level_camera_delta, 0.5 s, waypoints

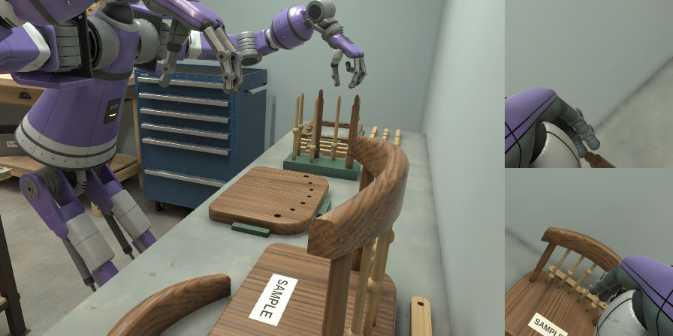R -78 80 583, 0 100 0, 94 0 -35, 96, tips 15 -12 123, 21 106 124, 4 106 125, -13 107 122. L 277 150 1153, -1 100 0, -84 -1 54, 29, tips 15 -24 124, 24 -68 126, 6 -68 125, -10 -40 66. Base. Camera 448, 1 35 94, 100 -2 0

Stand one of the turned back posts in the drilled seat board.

R500500500500501500500 L541506501501505499498t500498500i500500500m500501500r500500500 B500500500
